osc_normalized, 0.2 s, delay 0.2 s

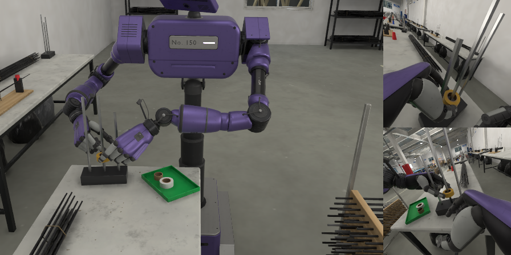R 377 -444 94, 7 79 -61, 100 -9 0, 51, tips 26 28 217, 26 135 220, 11 76 130, -17 70 116, -37 68 104. L 568 -411 141, -22 -72 -65, -96 29 1, 35, tips 26 -39 218, 26 -122 220, 11 -79 109, -18 -75 98, -39 -73 89. Camera 2173 21 978, -92 -1 -39, -2 100 1

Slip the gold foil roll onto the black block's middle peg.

[0.000, 0.000, 0.000, 0.000, 0.000, 0.000, 0.40, 0.000, 0.000, 0.000, 0.000, 0.000, 0.000, 0.000, 0.000, 0.000, 0.000, 0.000, 0.000, 0.000, 0.000, 0.000, -0.002, 0.000, -0.107, 0.000, 0.000, 0.000, 0.76, 0.000, 0.000, 0.000, 0.000, 0.000, 0.000, 0.000, 0.000, 0.000, 0.000, 0.000, 0.000, 0.000, 0.000, 0.000]
